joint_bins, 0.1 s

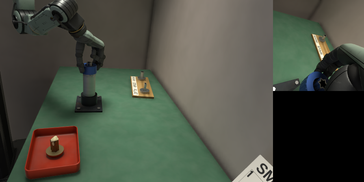R joints 65 6 106 40 -111 -82, 347 -289 959, 1 0 -100, 85 53 0, 53, tips 20 19 149, 31 92 150, 8 92 150, -14 52 67. Torso joints 783. Camera 208 -1134 1245, 36 84 -41, 93 -35 10

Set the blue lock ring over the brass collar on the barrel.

128 128 128 128 128 128 85 128 128 128 128 128 128 128 128 128 128 128 128 128
